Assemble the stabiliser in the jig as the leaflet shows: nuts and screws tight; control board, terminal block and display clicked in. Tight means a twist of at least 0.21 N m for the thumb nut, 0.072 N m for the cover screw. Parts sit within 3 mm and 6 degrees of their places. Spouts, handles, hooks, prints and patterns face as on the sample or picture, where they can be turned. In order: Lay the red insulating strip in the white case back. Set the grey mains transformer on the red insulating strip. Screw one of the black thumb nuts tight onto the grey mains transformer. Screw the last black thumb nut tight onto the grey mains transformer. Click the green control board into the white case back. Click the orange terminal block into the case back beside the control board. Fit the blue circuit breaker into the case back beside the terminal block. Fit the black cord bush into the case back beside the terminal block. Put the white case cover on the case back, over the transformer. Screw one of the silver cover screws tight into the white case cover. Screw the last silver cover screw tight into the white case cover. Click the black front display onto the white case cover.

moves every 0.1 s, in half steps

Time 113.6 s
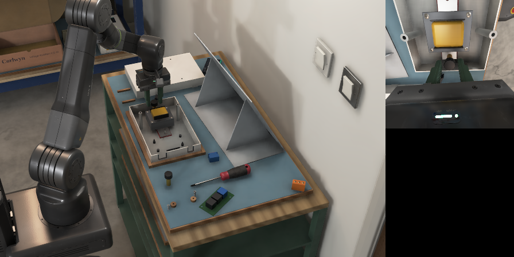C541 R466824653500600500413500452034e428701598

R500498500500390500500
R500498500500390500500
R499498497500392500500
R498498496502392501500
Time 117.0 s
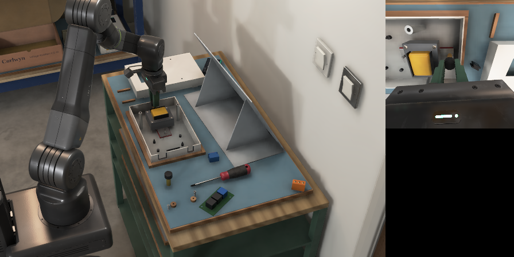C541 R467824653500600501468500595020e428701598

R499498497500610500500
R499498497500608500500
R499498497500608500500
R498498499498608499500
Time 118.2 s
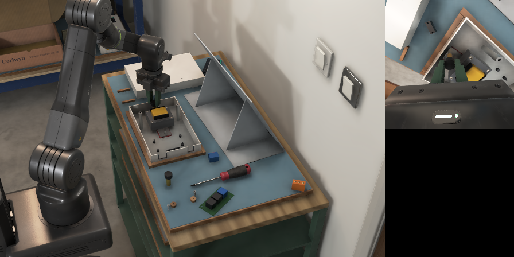C541 R466825652500600499587500451020e428701599

R501498498501608498500
R501498498501610498500
R501498498500610500500
R501498498500608500500
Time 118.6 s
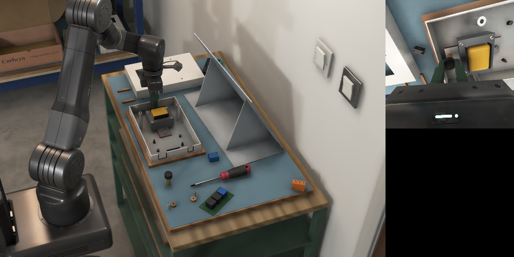C541 R466825653499600500512500401020e429701599

R501498498499608497500
R501498498499608497500
R501498498500608500500
R501498498500608500500
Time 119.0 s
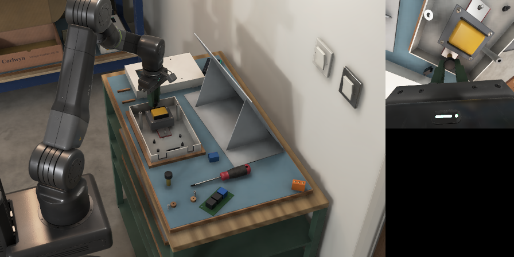C541 R466825653499600500434500424020e429701598

R499498497500608500500
R501498496500608500500
R501498496498608499500
R501498496498602499513
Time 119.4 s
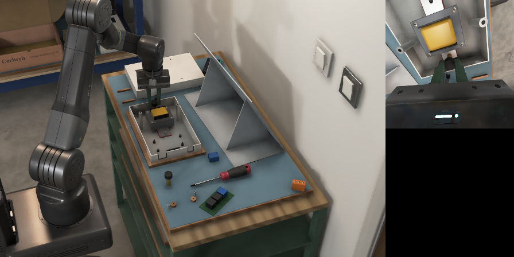C541 R466825653500600501401500487020e429701598

R499498497500564500500
hold
hold
R499498497500492500500
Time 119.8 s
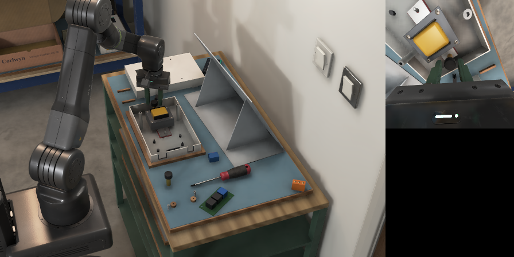C541 R467825653500600501401500514033e429700598

R499498497500454500500
R499498497500412500500
R498500499500394500500
R498500499500392500500
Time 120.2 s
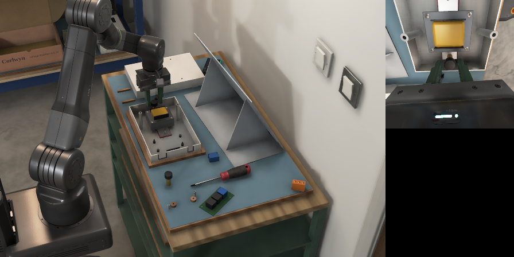C541 R466825653499600500413500451033e429701598

R499498497500392500500
R499498497500392500500
R499498497500392500500
R499498497500392500500
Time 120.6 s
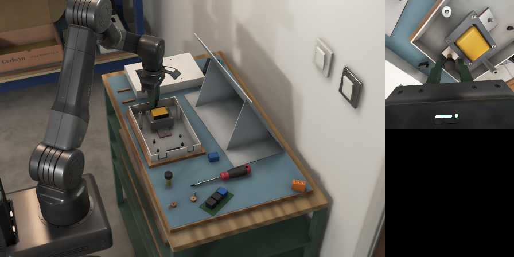C541 R466825653499600500477500403033e429701599

R499498497500392500500
R498498499500390500500
R498500499500390500500
R499500497500392500500
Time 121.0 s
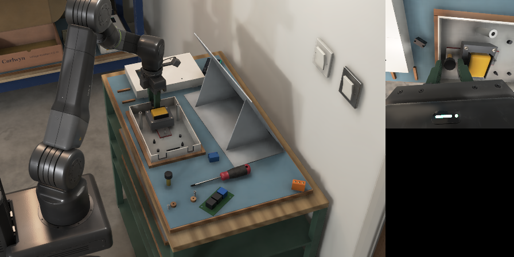C541 R466825653500600499557500418033e428701599

R499498497500392500500
R499498497500392500500
R499498497500392500500
R499498497500392500500
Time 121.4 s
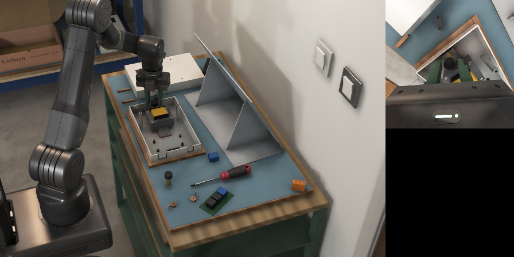C541 R466825652500600499599500487033e428701599

R500498500500392500500
R500498500500392500500
R499498497500392500500
R499498497500392500500
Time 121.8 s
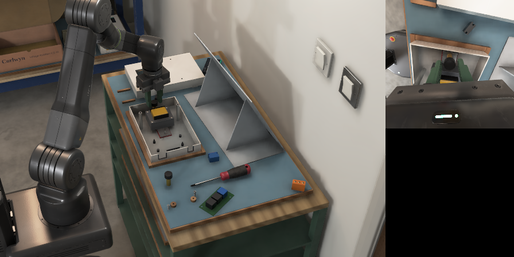C541 R467825653501600500576500565033e428701599

R499498497500390500500
R498500499500390500500
R498498499500392500500
R499498497500392500500
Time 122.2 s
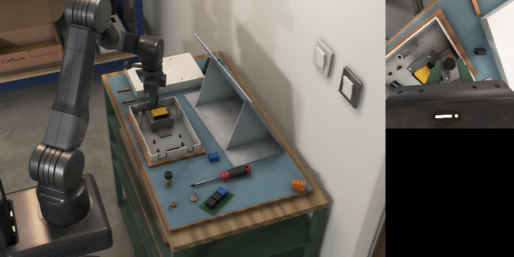C541 R466825653501600500503500600033e428701599

R499498497500392500500
R499498497500392500466
R498498499500392500500
R498498499500400500500
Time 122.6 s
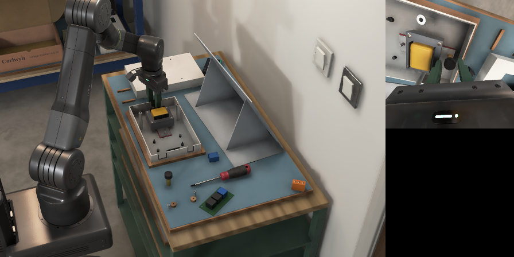C541 R466825653501600500428500570025e428701598

R499498497502438501500
R501500498502478501500
hold
hold
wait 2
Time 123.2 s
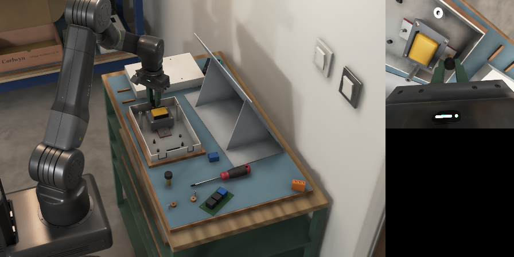C541 R466825653500600500417500555021e428701598

R499500497500548500500
R499500497500594500500
R499500497500608500500
R501500498500608500500
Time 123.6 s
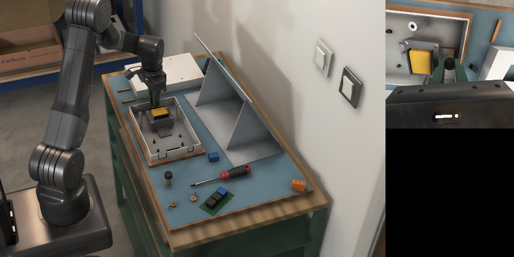C541 R466825653500600500459500591020e428701598

R501500498500608500500
R499498497501608498500
R499498497501608498500
R499500497500608500500
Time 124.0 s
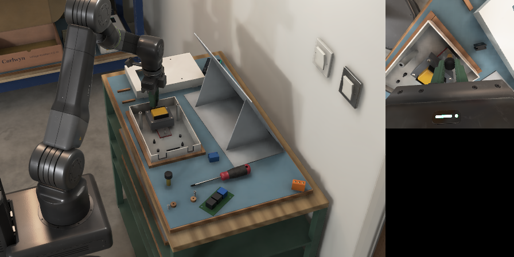C541 R466825653501600500530500595020e428701599

R499498497500608500500
R499498497500608500500
R499498497500610500500
R499498497500610500500
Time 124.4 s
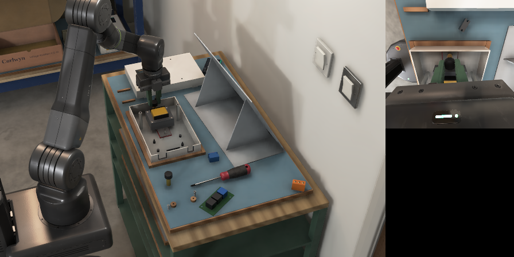C541 R466825653500600499591500542020e428701599

R499498497500608500500
R499498497500608500500
R499498497500608500500
R499498497498608499500
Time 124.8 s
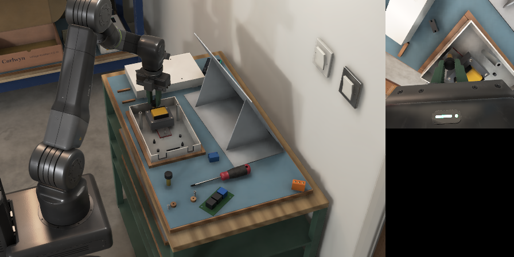C541 R466825653499600500587500451020e429701599

R499498497498608499500
R499498497498608499500
R499498497498608499500
R499498497498610499500
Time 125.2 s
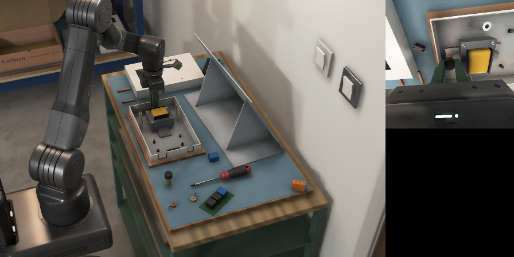C541 R466825653499600500523500403020e429701599

R499498497498610499500
R499498497498608499500
R499498497498608499500
R499498497500608500500
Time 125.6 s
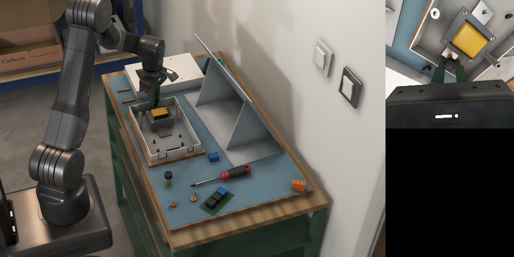C541 R466825653499600501452500413020e429701598

R499498497500608500500
R499498497500608500500
R499498497500608500500
R499498497500602500513
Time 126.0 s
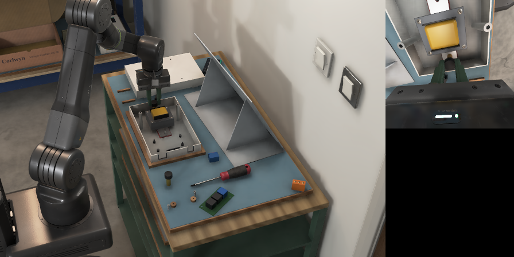C541 R466825653500600501401500487020e428701598

R499498497500564500500
hold
hold
hold
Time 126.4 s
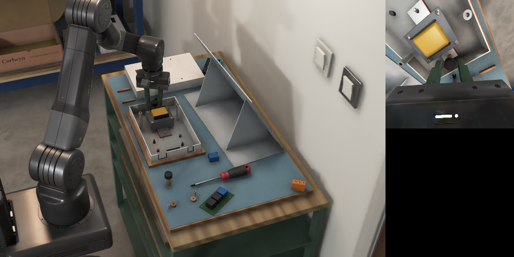C541 R466825652500600501401500515033e428700598

hold
R498500499500492500500
R498500499500454500500
R498498499500414500500
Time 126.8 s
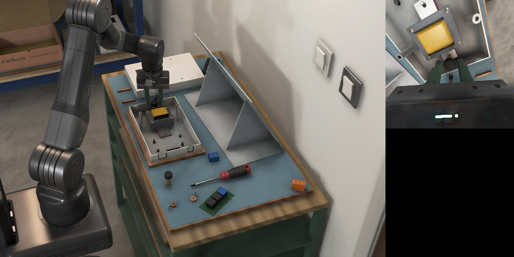C541 R466825653500600500400500491033e428701598

R499498497500396500500
R499498497500392500500
R499498497500390500500
R500498500499390502500
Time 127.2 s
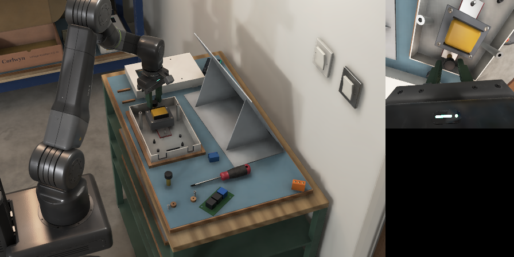C541 R466825653500600500440500420033e428701598

R501498498499392502500
R499500497500392500500
R498498496502392501500
R498498499502392501500
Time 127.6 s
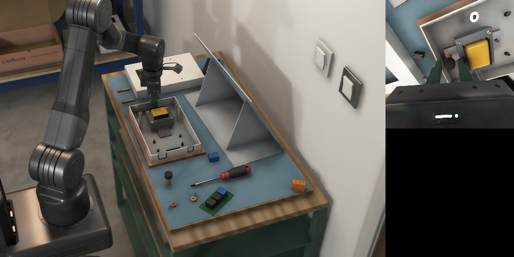C541 R466825652499600500509500400033e429701599

R501498498500392500500
R499500497500392500500
R499498497500392500500
R499498497500392500500
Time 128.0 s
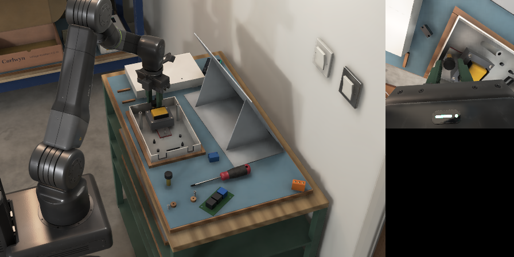C541 R467825652500600499585500448033e429701599

R498498499500390500500
R498498499500390500500
R499498497500392500500
R499498497500392500500
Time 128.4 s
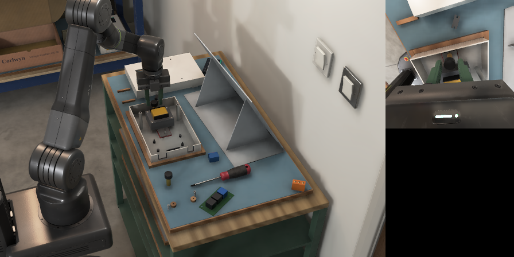C541 R466825652500600499596500529033e428701599

R499498497500392500500
R498500499502392501500
R500500500502392501500
R501498498500392500500
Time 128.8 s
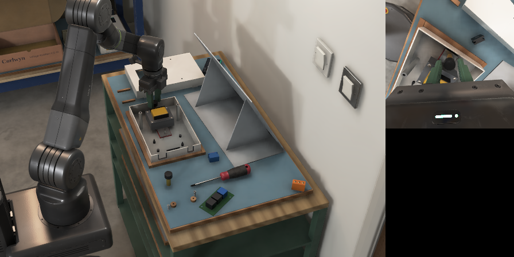C541 R466825653500600500552500585033e428701599

R499498497500392500500
R499498497500392500500
R499498497500392500500
R498498499500392500466
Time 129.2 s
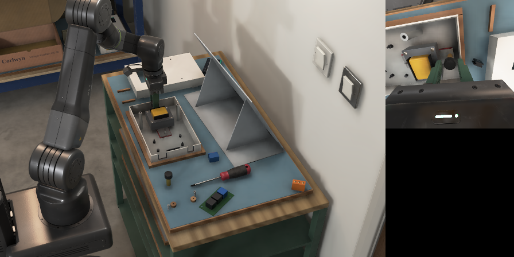C541 R467825653500600500462500593033e428701599

R498498499502390501500
R499498497502398501500
R499498497500438500500
hold
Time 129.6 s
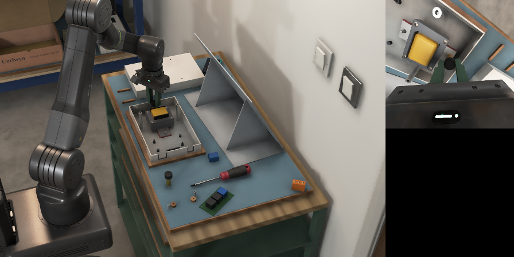C541 R466825653500600500417500556023e428701599

hold
R499498497500500500500
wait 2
R499498497500546500500
R499498497501592498500
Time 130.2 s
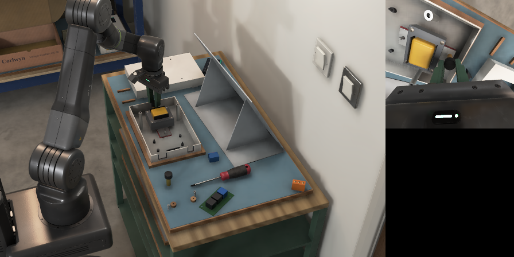C541 R466825653500600500433500574023e428701599

R499498497501608498500
R499498497500608500500
R499498497500608500500
R499498497500608500500
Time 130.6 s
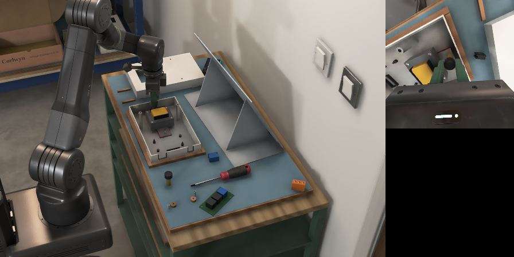C541 R466825653500600500510500600023e428701599

R499498497500608500500
R499498497500610500500
R499498497498610499500
R499498497498608499500
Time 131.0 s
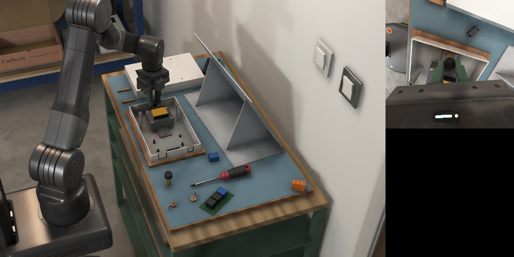C541 R466825653500600500580500559023e428701599

R499498497500608500500
R499498497500608500500
R499498497498608499500
R499498497498608499500
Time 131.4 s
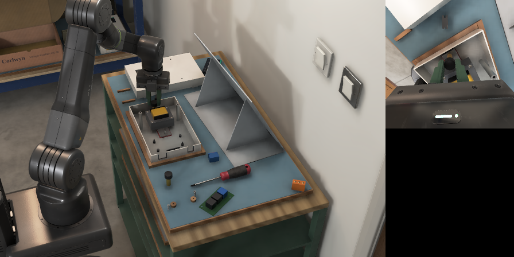C541 R466825653500600500598500481023e428701599

R499498497500608500500
R499498497500610500500
R499498497500610500500
R499498497500608500500
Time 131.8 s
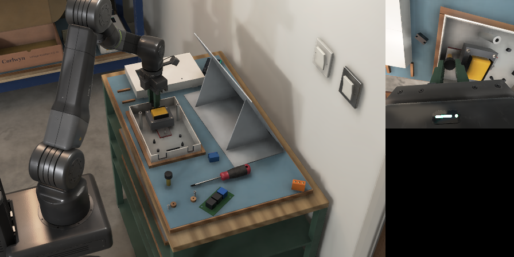C541 R466825653499600500551500414023e429701599

R499498497500608500500
R499498497500608500500
R499498497500608500500
R499498497500608500500
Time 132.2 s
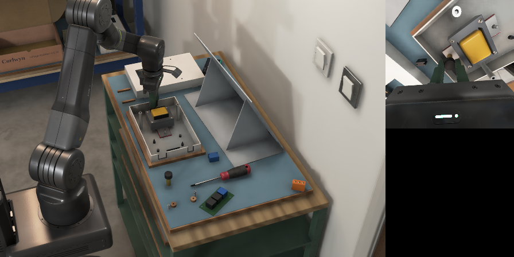C541 R466825653499600500471500404023e429701599

R499498497500608500500
R499498497500610500500
R499498497500610500500
R499498497500608500500
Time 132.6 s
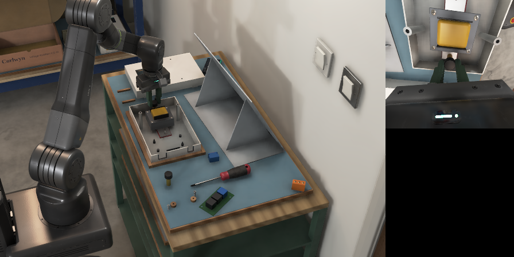C541 R466825653500600501409500458023e429701599

R499498497500608500500
R499498497500600500511
R499498497500562500500
R499498497500522500500
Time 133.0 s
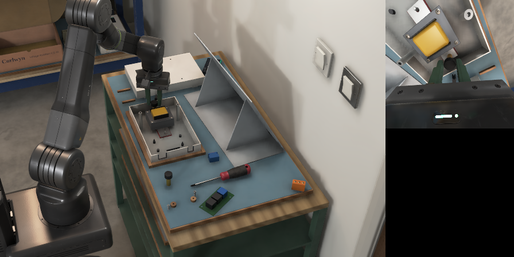C541 R466825653500600501401500515034e428701599

hold
R498498499500492500500
R498498499500452500500
R499498497500412500500
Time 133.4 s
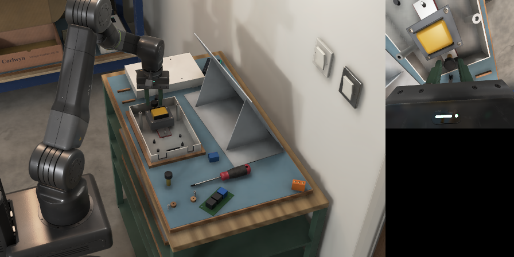C541 R466825653500600501400500500034e428701599

R501498498500396500500
R501500498500392500500
R499500497500390500500
R498498496500392500500
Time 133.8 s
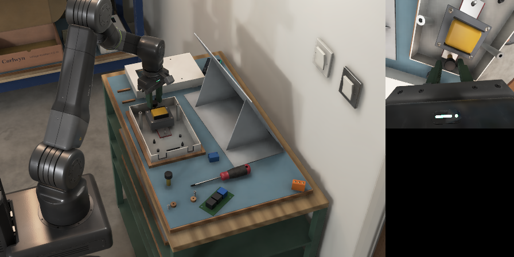C541 R467825653500600500432500427034e429701599

R498498499500392500500
R498498499500392500500
R499498497499392502500
R499498497499390502500
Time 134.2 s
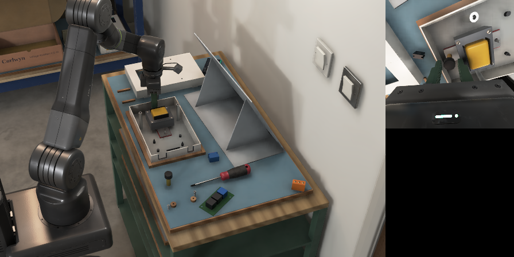C541 R466825652499600499519499402034e429701599

R499500497500390500500
R499498497500392500500
R498498499500392500500
R500498500502392501500
